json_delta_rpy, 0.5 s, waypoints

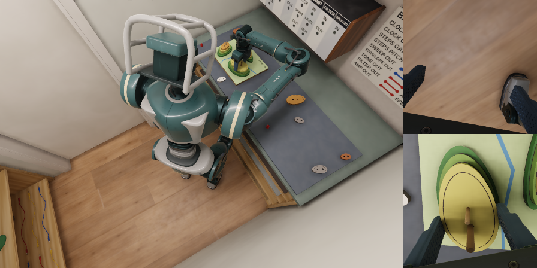R 483 -114 869, 0 0 -100, 93 -38 0, 66. L 153 363 340, 0 1 -100, 0 -100 -1, 110. Base. Camera -304 -264 1773, 33 21 -92, 36 -93 -8

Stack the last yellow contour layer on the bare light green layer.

{"right": {"position": {"x": 1.2, "y": -0.7, "z": -10.8}, "rotation": {"roll": 0.0, "pitch": -0.1, "yaw": 0.0}, "grip": 0.49}, "left": {"position": {"x": -0.1, "y": -0.2, "z": -0.2}}, "base": {"forward": 0.1, "left": 0.1, "turn_left": 0.0}}
